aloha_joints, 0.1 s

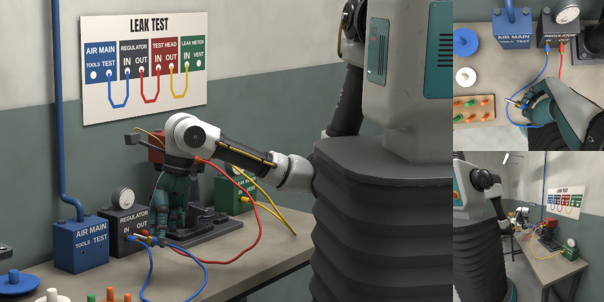R joints 5 9 110 15 -102 94, 419 -228 905, 14 68 -72, 14 -73 -67, 7, tips 13 35 124, 25 56 126, 6 57 125, -10 43 56, -22 42 51. Torso joints 452. Base. Camera 547 1183 1411, -18 -96 -22, -98 18 1
[0.086, 0.151, 1.911, 0.258, -1.786, 1.637, 0.07, 0.013, 0.035, 0.124, 0.025, 0.056, 0.126, 0.006, 0.057, 0.125, -0.010, 0.043, 0.056, -0.022, 0.042, 0.051, 0.452, 0.000, 0.000, 0.000]

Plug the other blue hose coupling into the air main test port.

[0.178, 0.125, 1.765, 0.176, -1.822, 1.847, 0.00, 0.022, 0.084, 0.094, 0.018, 0.030, 0.113, 0.005, 0.033, 0.111, -0.010, 0.043, 0.056, -0.021, 0.042, 0.051, 0.452, 0.000, 0.000, 0.000]
